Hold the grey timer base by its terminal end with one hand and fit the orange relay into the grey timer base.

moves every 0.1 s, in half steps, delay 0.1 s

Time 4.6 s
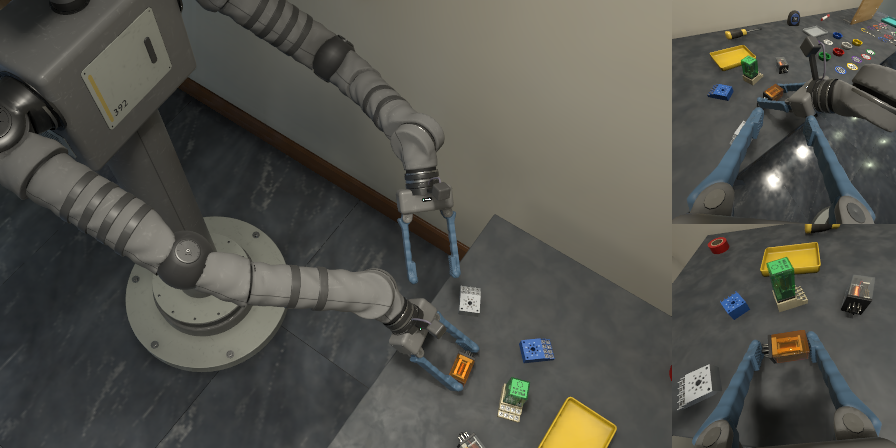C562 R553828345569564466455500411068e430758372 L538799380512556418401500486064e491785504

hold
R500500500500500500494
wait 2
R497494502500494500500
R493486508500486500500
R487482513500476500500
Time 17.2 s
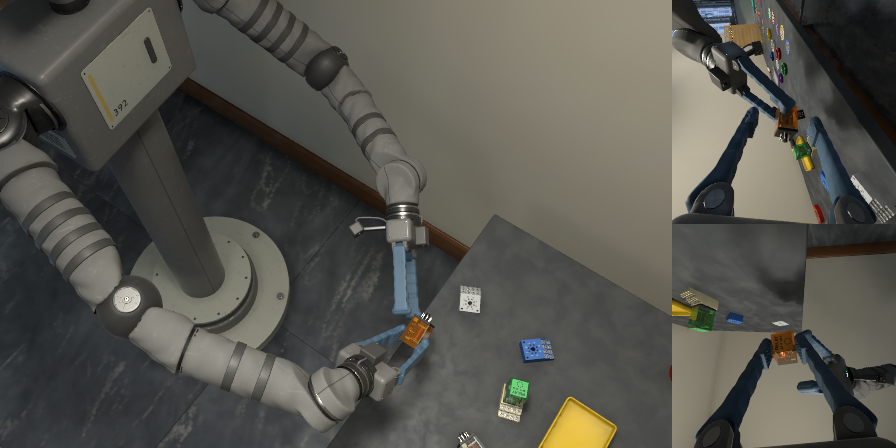C562 R531804354562558552425524562034e414747347 L527802365501528404525593528079e488787501

R580502539462518484500 L584542577524492532500
R573502542462518484500 L571534564522490531500
R558502536467514487500 L546524540514482547500e514484505
R542500528471508489500 L523512520508470572500e503496498
R525500516463488485500 L509506508503456599500e495506494
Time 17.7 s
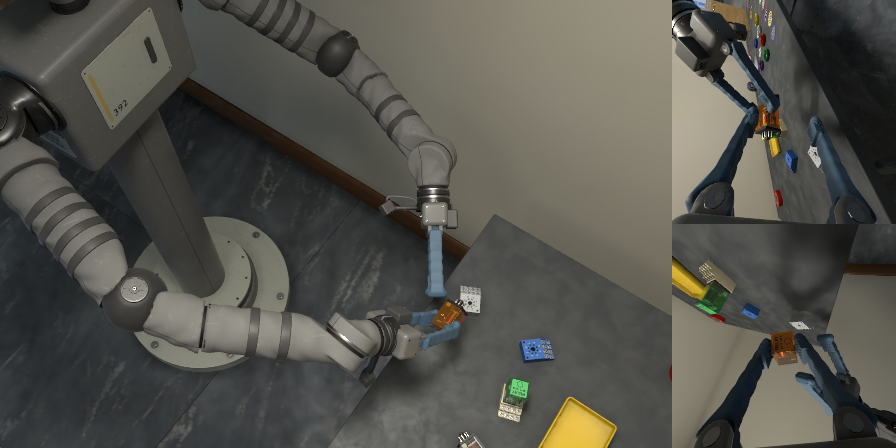C562 R544805361572562531435545561034e417744349 L540808376500541409495591540079e493782505

R513500510449466479500 L502502503502448617500e492510493
R505498504431446472500 L500500500500442628500
R501500502420432468500 L500500500500440631500
R500500500410426465500 L499500498499442624500
R498500501408422465500 L504502502501448610500
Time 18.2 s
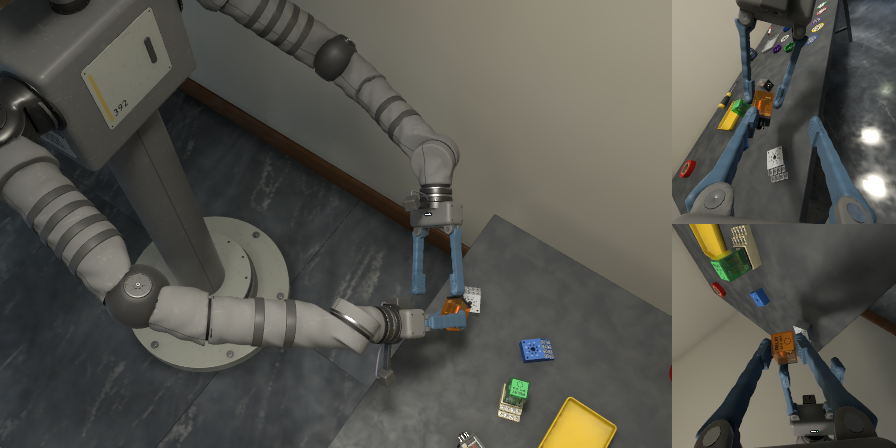C562 R546805362573562527433574510034e417744350 L540808376500541409418552524078e491784503

R498500504406420463500 L518510514505462582500
R498500501408418465500 L536518530510474555500
R499500498408420465500 L561530554518482537500
R500498500408422465500 L582542574524484532500
R500500500413426466500 L584546574526486528500
